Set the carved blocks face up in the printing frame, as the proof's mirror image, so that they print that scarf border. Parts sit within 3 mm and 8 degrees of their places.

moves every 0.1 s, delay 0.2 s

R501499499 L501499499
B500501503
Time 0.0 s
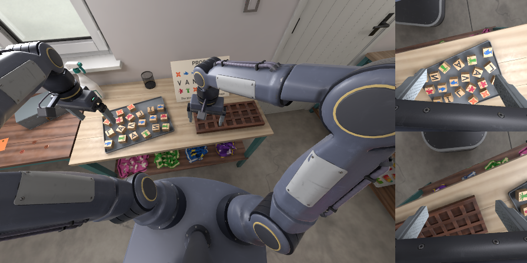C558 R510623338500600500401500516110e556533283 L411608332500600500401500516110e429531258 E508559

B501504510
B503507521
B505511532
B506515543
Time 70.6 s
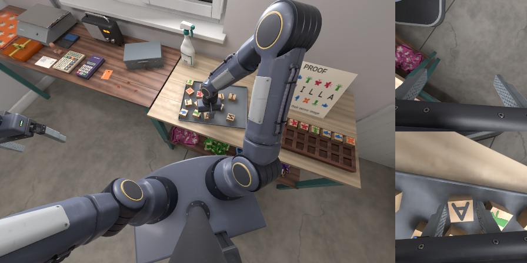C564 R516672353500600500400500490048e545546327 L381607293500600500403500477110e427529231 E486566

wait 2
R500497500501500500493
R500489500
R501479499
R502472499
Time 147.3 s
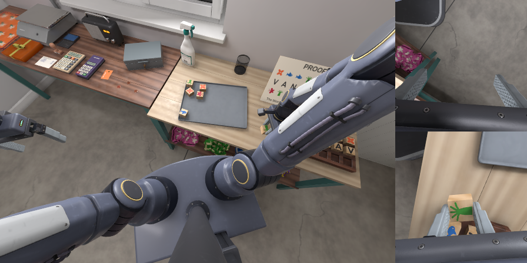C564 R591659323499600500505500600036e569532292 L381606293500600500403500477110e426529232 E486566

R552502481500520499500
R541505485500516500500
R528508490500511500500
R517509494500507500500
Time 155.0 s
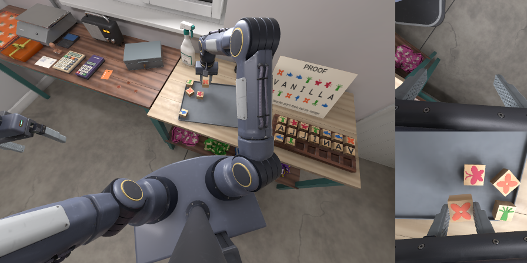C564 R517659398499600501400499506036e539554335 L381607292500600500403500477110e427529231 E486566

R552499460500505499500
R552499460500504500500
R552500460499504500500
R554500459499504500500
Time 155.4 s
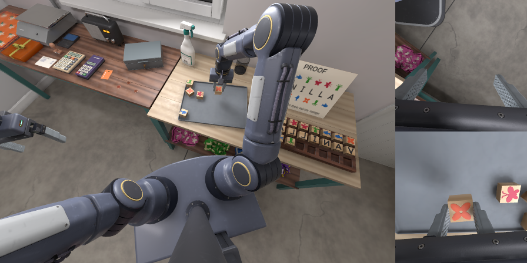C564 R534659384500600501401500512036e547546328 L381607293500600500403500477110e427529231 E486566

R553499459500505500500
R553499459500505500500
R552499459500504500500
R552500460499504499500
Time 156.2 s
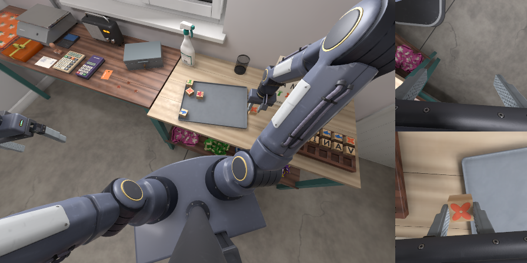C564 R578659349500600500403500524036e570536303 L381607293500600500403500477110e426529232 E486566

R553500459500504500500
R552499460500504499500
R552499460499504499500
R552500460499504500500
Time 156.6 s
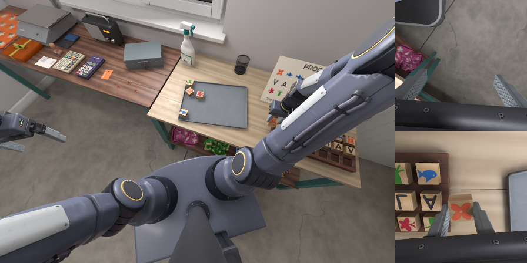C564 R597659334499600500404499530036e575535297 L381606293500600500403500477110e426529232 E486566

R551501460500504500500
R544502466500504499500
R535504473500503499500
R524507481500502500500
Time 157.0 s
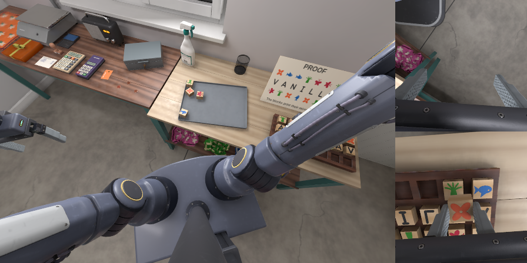C564 R620659315499600500407499536036e581537294 L381606293500600500403500477110e426529232 E486566

R514509488500501500500
R506506494
R502502498
hold
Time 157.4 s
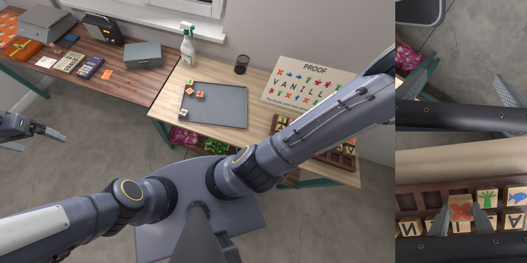C564 R628662309500600500408499539036e584540296 L381606293500600500403500477110e426529232 E486566

hold
R499506500
R499512501
R500514500
R500511500
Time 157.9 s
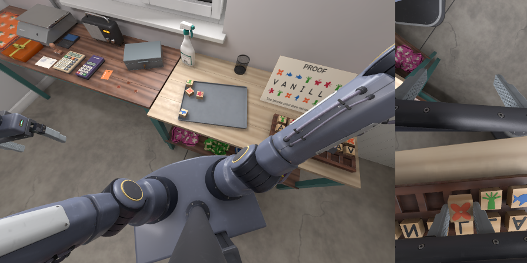C564 R629663308500600500408500538036e586541297 L381606293500600500403500477110e426529232 E486566

R500509500
R499508500
R500506499
R500504499500500500510
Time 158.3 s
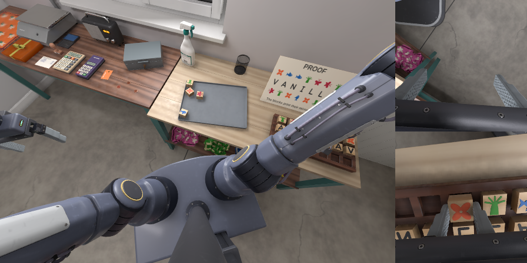C564 R629669309500600500408500538036e589544299 L381606293500600500403500477110e426529232 E486566

R500502499500500500506
hold
hold
hold
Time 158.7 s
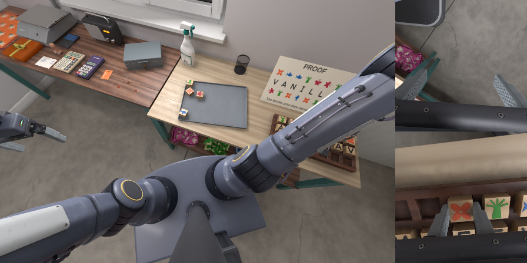C564 R629670308500600500408500538036e590545300 L381606293500600500403500477110e426529232 E486566

hold
R500498500
R500490500
R499481500
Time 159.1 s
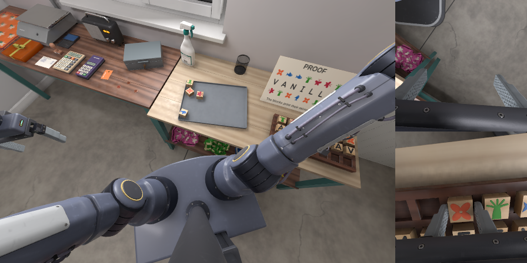C564 R629670308500600500408500538042e590545300 L381606293500600500403500477110e426529232 E486566

R495477501
R488478503500500500507
R476483507
R463489511
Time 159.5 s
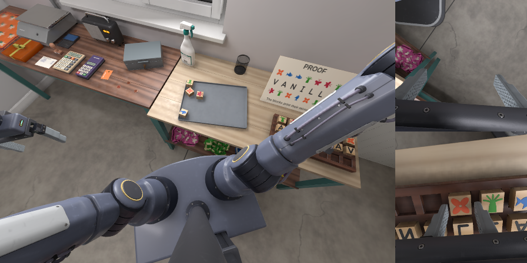C564 R628665309500600500408500538042e586541297 L381606293500600500403500477110e426529232 E486566

R450495516
R444499518500501500500
R439501520
R438501520
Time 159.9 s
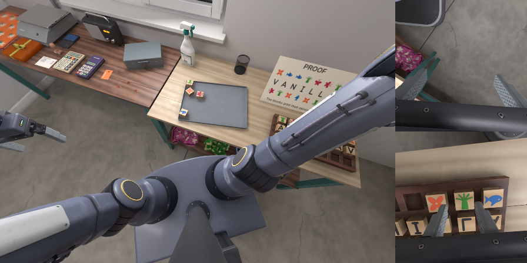C564 R615660313500600500408500538049e578535292 L381606293500600500403500477110e426529232 E486566

R439500519
R439500519
R438500519
R439501519
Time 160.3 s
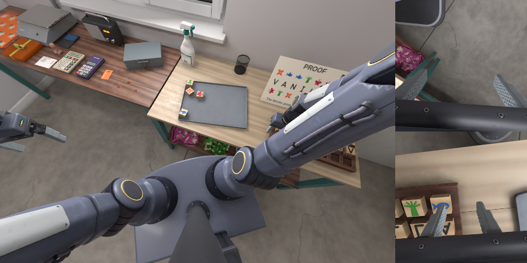C564 R590660322500600500408501539049e573532289 L381606293500600500403500477110e426529232 E486566

R438501520500502501500
R439500520
R438500520
R438500520
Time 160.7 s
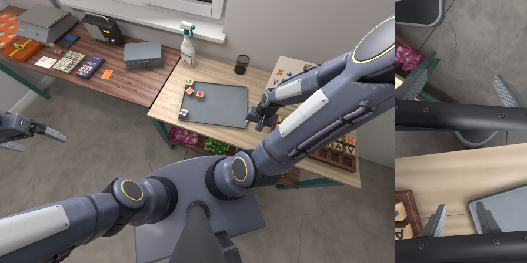C564 R566660331500600500408501539049e569532295 L381606293500600500403500477110e426529232 E486566

R439501519
R439501519
R439500519
R439500520501501501500
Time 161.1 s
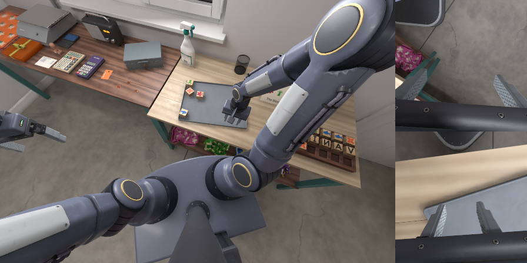C564 R538661340500600499408501540049e554534308 L381607293500600500403500477110e426529232 E486566

R439500520
R439501519
R440500519
R443501518500501500500
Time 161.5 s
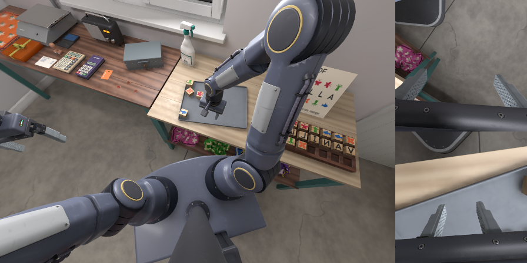C564 R513661349500600500409500541049e538538316 L381607293500600500403500477110e427529231 E486566

R449503516
R457507513
R471510509
R482511506
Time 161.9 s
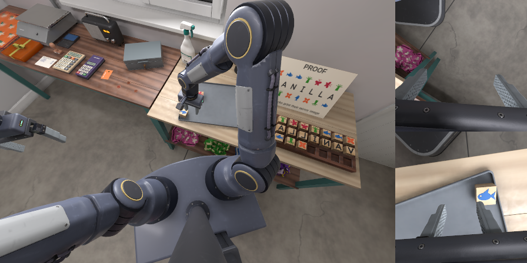C564 R490662357501600500409501542049e523544321 L381607293500600500403500477110e427529231 E486566

R492507503
hold
R501500500
hold
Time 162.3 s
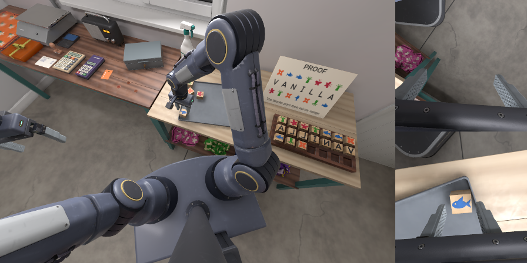C564 R483666359501600500409501542049e519548324 L381607293500600500403500477110e427529231 E486566

hold
hold
hold
R502499499
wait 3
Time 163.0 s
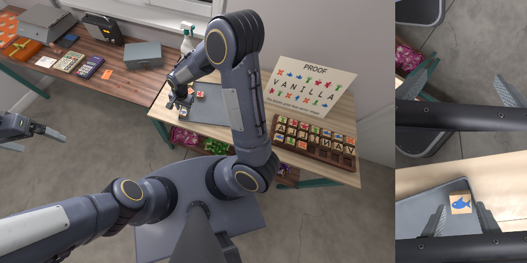C564 R483666359500600500409500542049e519547324 L381607293500600500403500477110e427529231 E486566

R501510500
R501519500
R501518499
R500509499500500501482
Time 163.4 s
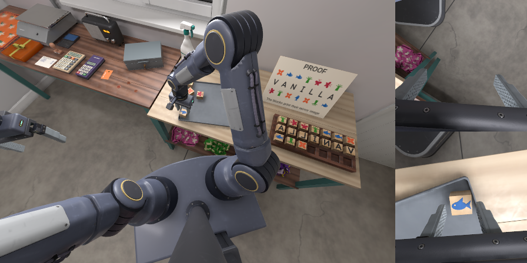C564 R483669359500600500409500542049e519548324 L381607293500600500403500477110e427529231 E486566

R501503499
hold
hold
hold
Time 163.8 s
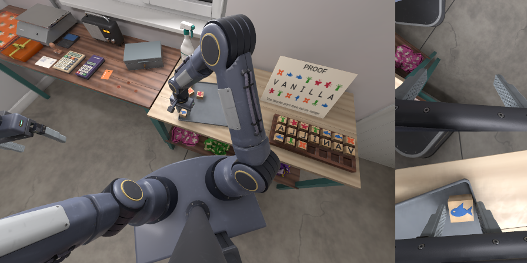C564 R483673359500600500409500542048e517551327 L381607293500600500403500477110e427529231 E486566

hold
R501498500
R501489500500500500493
R501479499
R502472498
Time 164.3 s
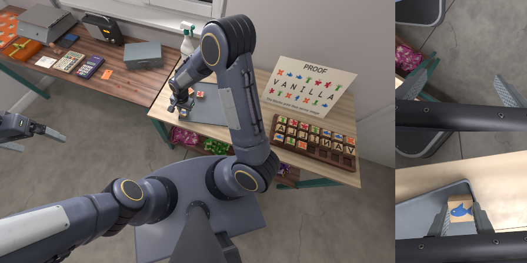C564 R484672359500600500409500542036e517551326 L381607293500600500403500477110e427529231 E486566

R505471498500499500500
R516476495500496500500
R528484491500492500500
R542492486500487500500
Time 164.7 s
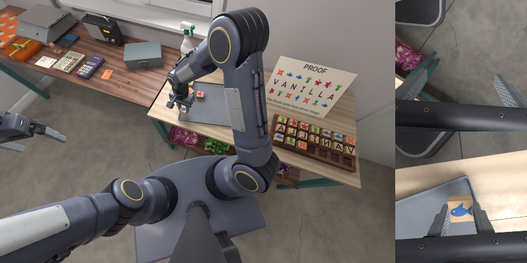C564 R484663359500600500409500541036e522545322 L381607293500600500403500477110e427529231 E486566

R552497482500484500500
R559500480500483499500
R563500479500482499500
R564499478500482500500
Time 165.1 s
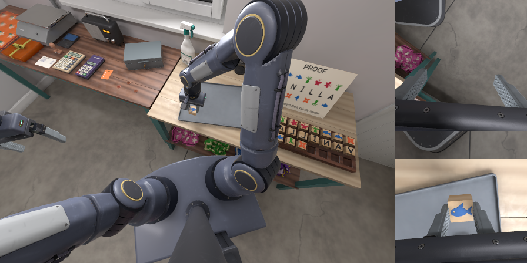C564 R502659352499600500403499523036e538538316 L381607293500600500403500477110e427529231 E486566

R565499478500482500500
R564499479500482499500
R565500478500482499500
R564500478500482499500
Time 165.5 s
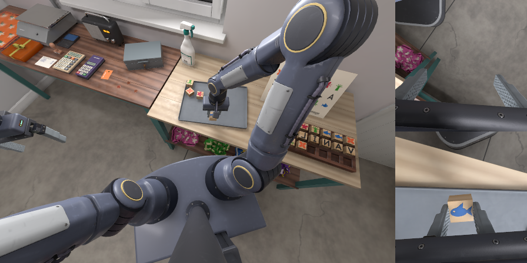C564 R525659345499600500400499501036e552535310 L381607293500600500403500477110e427529231 E486566

R564500478500482500500
R565499478500481500500
R566499478500481499500
R564499479500482499500
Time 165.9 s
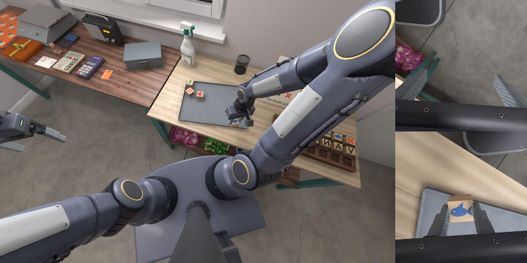C564 R554659334499600500404499472036e569533295 L381607293500600500403500477110e426529232 E486566

R564500479499482499500
R564500479500482499500
R565499479500481499500
R565499479500481499500
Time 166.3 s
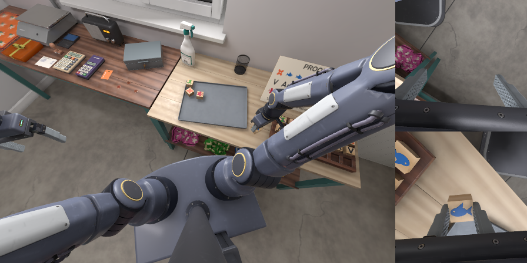C564 R576659326499600500412499452036e573532288 L381606293500600500403500477110e426529232 E486566

R564500479500482499500
R564500479500482500500
R564500478500481500500
R565499479500481499500
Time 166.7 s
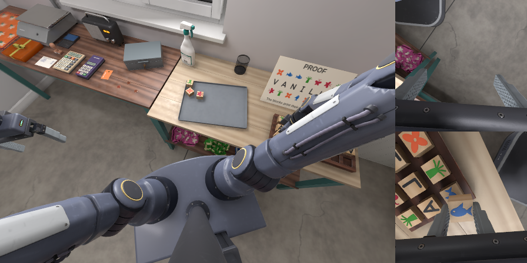C564 R602659317500600500428500431036e576533287 L381606293500600500403500477110e426529232 E486566

R564500479500481499500
R553502482500483499500
R541505486500486500500
R528507491500490500500
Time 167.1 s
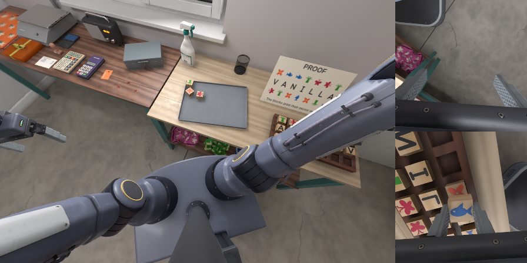C564 R631659307500600500450500413036e586540292 L381606293500600500403500477110e426529232 E486566

R517508494500494499500
R508506497
hold
hold
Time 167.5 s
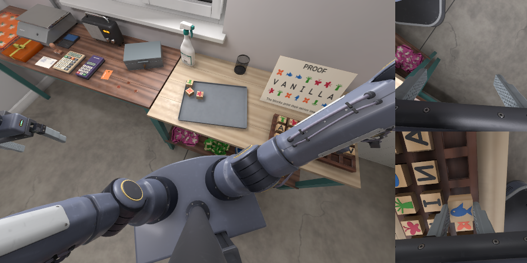C564 R642662303500600500461500408036e592544294 L381606293500600500403500477110e426529232 E486566

hold
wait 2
R498499499
hold
hold
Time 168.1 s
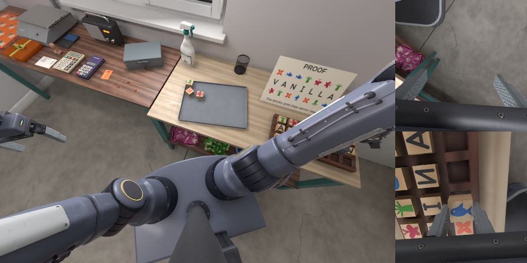C564 R642662303500600500461500408036e592544294 L381606293500600500403500477110e426529232 E486566

hold
R499506500
R499513500
R499515500
R500511500
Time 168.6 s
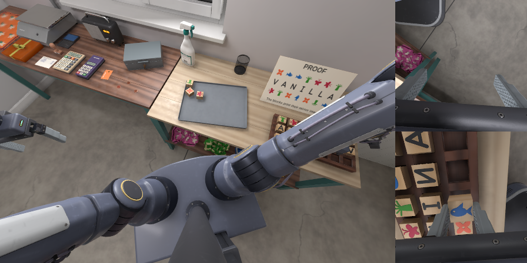C564 R641663303500600500461500408036e592544294 L381606293500600500403500477110e426529232 E486566

R500509500
R500508499
R500506499
R500504500500500500510
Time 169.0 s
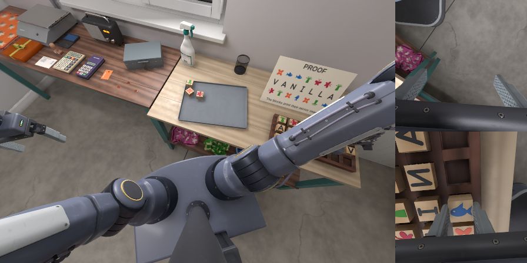C564 R641669303500600500461500408036e596548296 L381606293500600500403500477110e426529232 E486566

R499502500500500500506
hold
hold
hold
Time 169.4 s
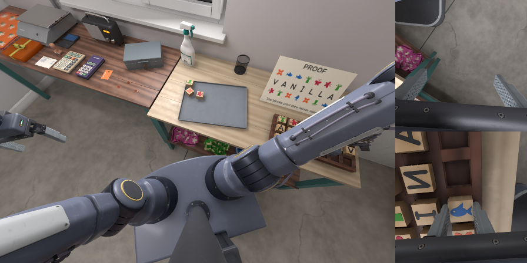C564 R641670303500600500461500408036e596548296 L381606293500600500403500477110e426529232 E486566

hold
R500497500
R500489500
R499481500
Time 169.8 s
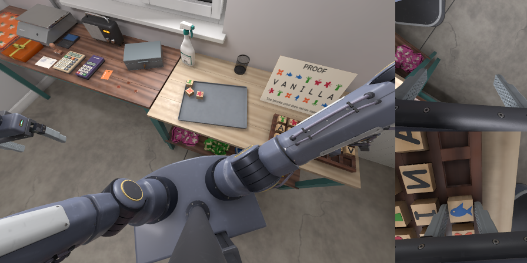C564 R641670303500600500461500408042e596548296 L381606293500600500403500477110e426529232 E486566

R495477502
R489478505500501500507
R477483513500502500500
R464490520500503501500
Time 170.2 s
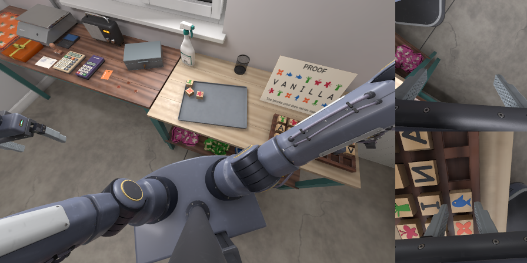C564 R640663304500600500461500408042e593545295 L381606293500600500403500477110e426529232 E486566

R453495527500504501500
R445499532500505500500
R443500533500505500500
R442500534500506500500
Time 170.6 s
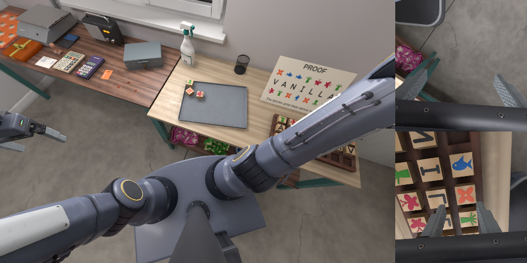C564 R622660315500600500456500410049e582538293 L381606293500600500403500477110e426529232 E486566

R442500534500506500500
R440501534500506500500
R442501533501506501500
R441500534501506501500
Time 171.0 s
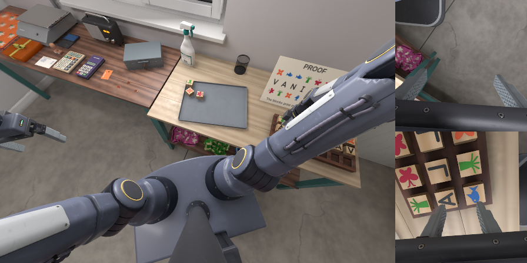C564 R599660329501600499449500414049e577535294 L381606293500600500403500477110e426529232 E486566

R442500534500506501500
R441500534500506500500
R441500534500506500500
R441500534501506500500
